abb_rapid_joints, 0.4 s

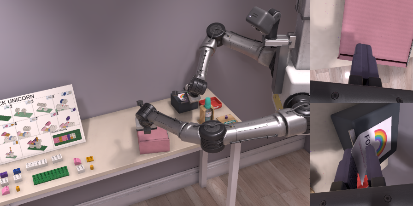R joints 104 37 -126 116 64 -93 55, 499 -268 103, 29 -57 -77, 35 -68 64, 17. L joints 84 18 -88 56 106 -66 -46, 695 58 133, 9 -49 -87, -98 -19 0, 0. Torso joints 317. Base. Camera 506 1574 1281, 8 -83 -55, -100 -7 -4
T_ROB_R: MoveAbsJ [104.3,36.6,-125.8,116.0,63.9,-92.8,55.1], vmax, fine, tool0;
T_ROB_R: g_MoveTo 16.6;
T_ROB_L: MoveAbsJ [84.3,17.7,-87.6,55.8,106.3,-65.7,-46.1], vmax, fine, tool0;
T_ROB_L: g_MoveTo 0.0;
Set_torso [317.0];
Set_base [0.0,0.0,0.0];

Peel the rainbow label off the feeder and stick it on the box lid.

T_ROB_R: MoveAbsJ [104.2,36.7,-125.8,115.9,63.9,-92.6,54.9], vmax, fine, tool0;
T_ROB_R: g_MoveTo 5.6;
T_ROB_L: g_MoveTo 1.5;
